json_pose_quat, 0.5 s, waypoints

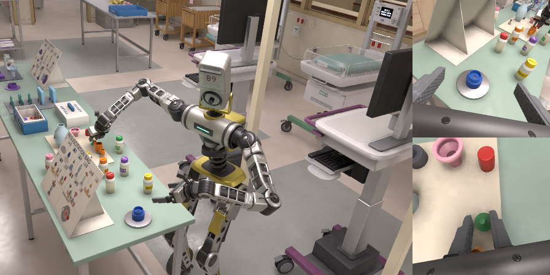R 260 -658 46, -5 -58 -81, -100 9 0, 26. L 470 112 191, 21 -87 -45, -97 -24 0, 110. Base. Camera 1434 1037 1159, -70 -54 -46, -65 76 10
{"right": {"position": [0.260, -0.658, 0.046], "rotation": [0.227, 0.641, -0.703, 0.208], "gripper": 0.026}, "left": {"position": [0.470, 0.112, 0.191], "rotation": [0.323, 0.670, -0.526, 0.412], "gripper": 0.110}, "base": [0.000, 0.000, 0.000]}

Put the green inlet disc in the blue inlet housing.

{"right": {"position": [0.260, -0.660, 0.038], "rotation": [0.226, 0.645, -0.700, 0.209], "gripper": 0.000}, "left": {"position": [0.470, 0.112, 0.190]}}
